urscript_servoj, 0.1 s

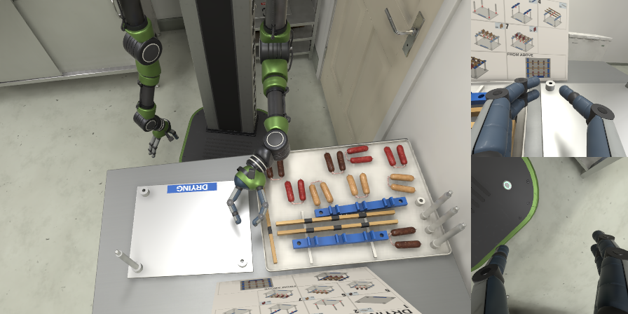R joints 38 -4 28 -1 -54 -1, 146 -272 412, 14 -10 -99, 81 -57 17, 126, tips 0 -75 146, 12 74 147, -12 74 147. L joints 7 -9 96 80 -45 14, 620 204 872, 98 5 -21, 5 -100 1, 30, tips 0 24 146, 12 -23 147, -12 -23 147. Torso joints 607. Base. Camera 957 282 1820, -48 -13 -87, -16 99 -6
servoj([0.6556, -0.0702, 0.4861, -0.0241, -0.9426, -0.0247]) # right
rq_move(0) # right
set_thumb([0.000, -0.075, 0.146]) # right
set_index([0.012, 0.074, 0.147]) # right
set_middle([-0.012, 0.074, 0.147]) # right
servoj([0.1307, -0.1527, 1.6781, 1.3913, -0.7899, 0.2399]) # left
rq_move(194) # left
set_thumb([0.000, 0.024, 0.146]) # left
set_index([0.012, -0.023, 0.147]) # left
set_middle([-0.012, -0.023, 0.147]) # left
set_torso([0.607])
set_base([0.000, 0.000, 0.0000])

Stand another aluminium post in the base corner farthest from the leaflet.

servoj([0.2927, -0.2062, 1.7283, 1.3970, -0.8201, 0.2292]) # left
set_thumb([0.000, 0.025, 0.146]) # left
set_base([0.000, 0.000, -0.0003])
